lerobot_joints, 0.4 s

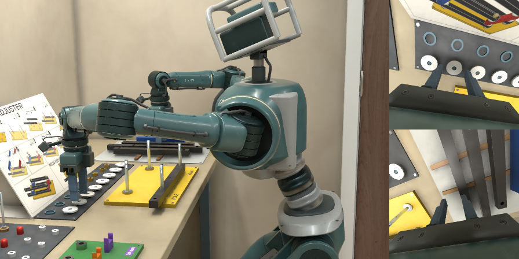R joints 110 70 -102 113 -80 94 -131, 399 -323 77, 0 1 -100, -10 -99 -1, 35. L joints 106 37 -109 92 -77 81 -128, 499 178 40, -1 0 -100, 1 -100 0, 51. Torso joints 248. Base. Camera -96 1515 516, 19 -96 -21, -98 -19 -2
{"right_j1.pos": 109.9, "right_j2.pos": 70.3, "right_j3.pos": -101.6, "right_j4.pos": 113.5, "right_j5.pos": -80.4, "right_j6.pos": 93.8, "right_j7.pos": -131.4, "right_grip.pos": 31, "left_j1.pos": 106.5, "left_j2.pos": 36.6, "left_j3.pos": -109.0, "left_j4.pos": 91.6, "left_j5.pos": -76.7, "left_j6.pos": 81.1, "left_j7.pos": -128.0, "left_grip.pos": 47, "t1.pos": 248.0, "forward.pos": 0.0, "left.pos": 0.0, "turn_left.pos": 0.0}

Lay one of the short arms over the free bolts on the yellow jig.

{"right_j1.pos": 107.8, "right_j2.pos": 72.5, "right_j3.pos": -102.7, "right_j4.pos": 110.6, "right_j5.pos": -83.4, "right_j6.pos": 91.9, "right_j7.pos": -143.1, "right_grip.pos": 31, "left_j1.pos": 106.6, "left_j2.pos": 36.6, "left_j3.pos": -108.9, "left_j4.pos": 91.5, "left_j5.pos": -76.6, "left_j6.pos": 81.3, "left_j7.pos": -128.0, "left_grip.pos": 47, "t1.pos": 247.1, "forward.pos": -0.3, "left.pos": 0.0, "turn_left.pos": 0.0}
